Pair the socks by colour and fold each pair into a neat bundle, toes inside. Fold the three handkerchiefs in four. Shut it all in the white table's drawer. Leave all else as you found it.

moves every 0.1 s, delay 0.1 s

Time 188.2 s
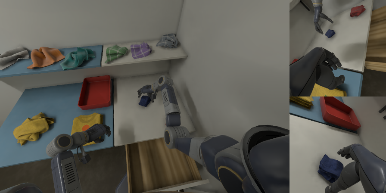C552 R501663373499600500410499544096t515491624i521603625m504603625r488603621l472602604e534622288 L443659301506600507436509424023t515472624i521434625m504434625r488434621l472432609e453630213 E490552

R497510508500495500500
R498511504
R499511501
R499506500501500500500
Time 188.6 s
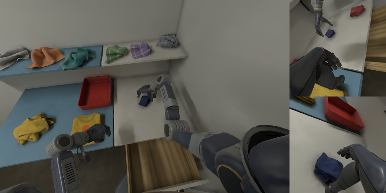C552 R500669378499600500407499537096t515491624i521603625m504603625r488603621l472602604e534618294 L443659301506600507436509424023t515472624i521434625m504434625r488434621l472432609e453630213 E490552

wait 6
R500499498
hold
hold
hold
R499504498
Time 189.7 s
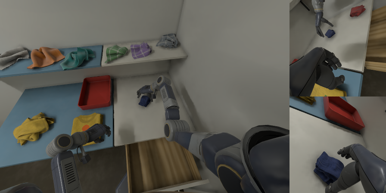C552 R500670378499600501407499537096t515491624i521603625m504603625r488603621l472602604e534618294 L443659301506600507436509424023t515472624i521434625m504434625r488434621l472432609e453630213 E490552

R500509498
R500511497
R499511497
R499511497
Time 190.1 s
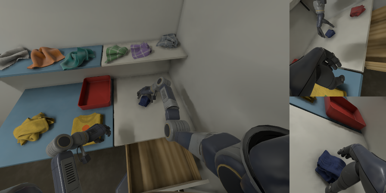C552 R500673378499600501407499537096t515491624i521603625m504603625r488603621l472602604e534618294 L443659301506600507436509424023t515472624i521434625m504434625r488434621l472432609e453630213 E490552

R500510497
R500506498
hold
hold
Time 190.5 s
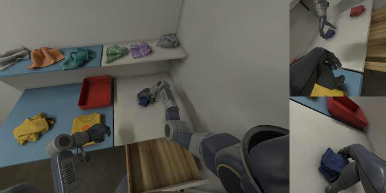C552 R500678377499600501407499537096t515491624i521603625m504603625r488603621l472602604e534618294 L443659301506600507436509424023t515472624i521434625m504434625r488434621l472432609e453630213 E490552

hold
Rt500511501i500493500m500491500r500491500l500494503
Rt500515501i500490500m500488500r500487500l500491504
Ri500489499m500488500r500487500l500490504
Rt500510499i500490499m500488500r500487500l500491503
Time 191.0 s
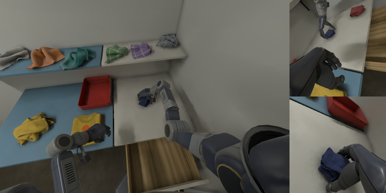C552 R500677377499600501407499537086t515497625i521598626m504598625r488598621l472599605e534618294 L443659301506600507436509424023t515472624i521434625m504434625r488434621l472432609e453630213 E490552

Rt500510499i500488500m500488500r500487500l500489502
Rt500512500i500487500m500488500r500488500l500485501
Rt500512500i500487500m500488500r500488500
Rt500510500i500488500m500488500r500490500l500490499
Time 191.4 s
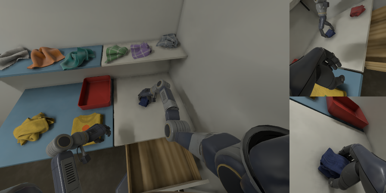C552 R500677377499600501407499537053t515513624i521581625m504581625r488580621l473582610e534618294 L443659301506600507436509424023t515472624i521434625m504434625r488434621l472432609e453630213 E490552

Rt500508500i500496500m500495500r500495500l500496500
Rt500502500i500496500m500496500r500497500l500496500
Rt500503500i500497500
Rt501506498i500495499m500497499r500495500l500495500
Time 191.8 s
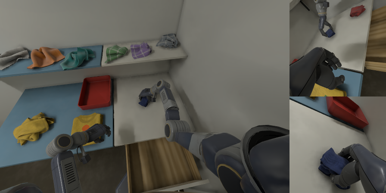C552 R500677377499600501407499537034t515522624i521572625m504571625r488571621l473573609e534618294 L443659301506600507436509424023t515472624i521434625m504434625r488434621l472432609e453630213 E490552

Rt502523494i500488497m500493498r500494500l500495500
Rt503534488i499482495m500490497l500495500
Rt502524492i499487497m500492498r500497500
Rt501510496i500492498m500495499r500496500l500496500
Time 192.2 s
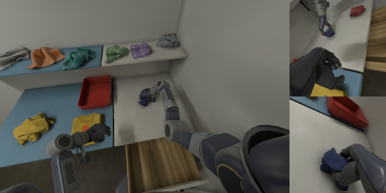C552 R500677377499600501407499537011t516538621i521563623m504564624r488565621l473567609e534618294 L443659301506600507436509424023t515472624i521434625m504434625r488434621l472432609e453630213 E490552

Rt501503499i500494499m500497500r500496500l500496500
Rt501500500i500496499r500496500l500496500
Rt500499501i500497500m500498500r500497500l500497500
Rt500498501i500498500m500499500
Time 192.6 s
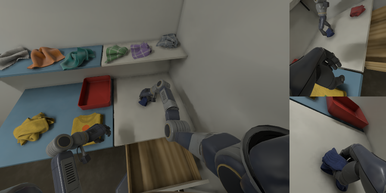C552 R500677377499600501407499537011t515537621i521563624m504563624r488561621l473564609e534618294 L443659301506600507436509424023t515472624i521434625m504434625r488434621l472432609e453630213 E490552

Rt500497501i500499500l500498500
Rt500498501r500499500
Rt500498501m500500501
Rt500498501i500500501
hold
Rm500499500r500499500l500499500
Rr500498500
R499497498
R499493498m500499500l500499500
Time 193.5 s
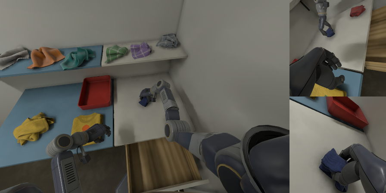C552 R500677377499600501407499537018t515530624i521563626m504562625r488558622l473560609e534618294 L443659301506600507436509424023t515472624i521434625m504434625r488434621l472432609e453630213 E490552

R500488497
R500484497
R500482495
R500482492i500499500
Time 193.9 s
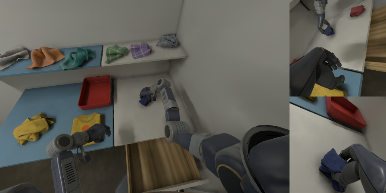C552 R500674377499600501407499537018t515530624i521563626m504562625r488557622l473559609e534619293 L443659301506600507436509424023t515472624i521434625m504434625r488434621l472432609e453630213 E490552

R501484490
R501485488e497503495
R501487487t500501500l500499500
R501489488
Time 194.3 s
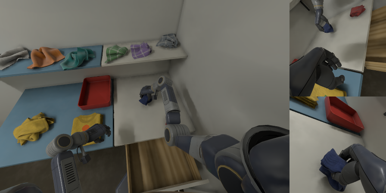C552 R501666374499600501407499537018t515529624i521563626m504562625r488557622l473559609e534621289 L443659301506600507436509424023t515472624i521434625m504434625r488434621l472432609e453630213 E490552

R501493491m500499500
Rr500499500
hold
Rt500502500i500499500
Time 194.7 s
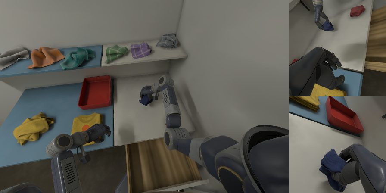C552 R502662370499600501407498537018t515530624i521563626m504561625r488557622l473558609e534623287 L443659301506600507436509424023t515472624i521434625m504434625r488434621l472432609e453630213 E490552

hold
hold
Ri500498500m500499500r500499500l500499500
R500499495
R501498490500499500500t500502500i500498499
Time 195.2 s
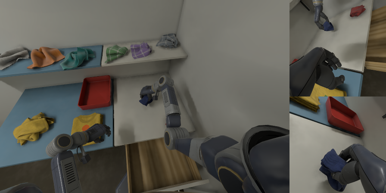C552 R502662370499600501407499537016t515530625i521562626m504561625r488556622l473558609e534623287 L443659301506600507436509424023t515472624i521434625m504434625r488434621l472432609e453630213 E490552

R502498483500497500500i500498499m500498500r500499500l500499500
R504497478500497500500
R505497474500496500500
R505497471500496500500i500498500r500499500l500499500
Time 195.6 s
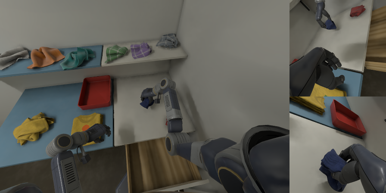C552 R503661362499600501406498534015t515531625i521561625m504559626r488555622l473557609e535625282 L443659301506600507436509424023t515472624i521434625m504434625r488434621l472432609e453630213 E490552

R505497470500496499500t500503500
R505498470499496499500
R505498470499495499500t500503499m500498499r500499500l500499500
R505498470500495500500t500503499i500497499r500498500l500498500
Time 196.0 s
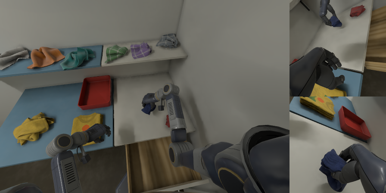C552 R505660351499600501404499529014t515531625i521561626m504559626r488554622l473556609e538629273 L443659301506600507436509424023t515472624i521434625m504434625r488434621l472432609e453630213 E490552

R505499470500496500500
R505499469499496499500
R505499470499496499500
R506500470500495500500i500498500
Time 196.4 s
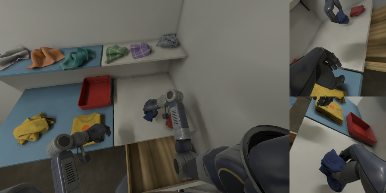C552 R508660338500600500402500522013t516532625i521560625m504558625r488553622l473554610e542632263 L443659301506600507436509424023t515472624i521434625m504434625r488434621l472432609e453630213 E490552

R506500470500495500500
R506500469499496500500
R506501469499496500500
R506502469500495500500
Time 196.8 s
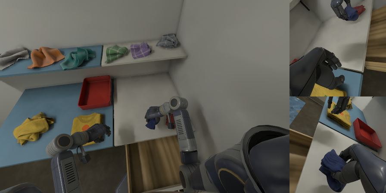C552 R511660323500600500401500515013t516531625i521560626m504558625r488553622l473554610e546633252 L443659301506600507436509424023t515472624i521434625m504434625r488434621l472432609e453630213 E490552

R506502469500495500500
R506502469500496500500
R506503468500496499500
R506504468500495499500
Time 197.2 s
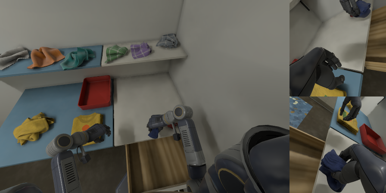C552 R514661310500600500400500508013t516532625i521560626m504558625r488553622l473554610e551632241 L443659301506600507436509424023t515472624i521434625m504434625r488434621l472432609e453630213 E490552

R506504469499495500500
R506504470499496500500
R506505470500496500500
R506505470500495500500
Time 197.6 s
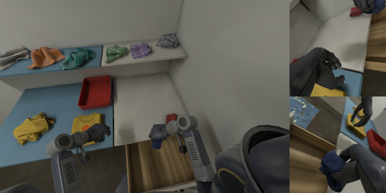C552 R517662296500600500400500501013t516532625i521560626m504558625r488553622l473554610e557629228 L443659301506600507436509424023t515472624i521434625m504434625r488434621l472432609e453630213 E490552

R506506471500495500500e513488478
R505506472500496500500
R506507474500496500500m500499500
R505508475500496500500
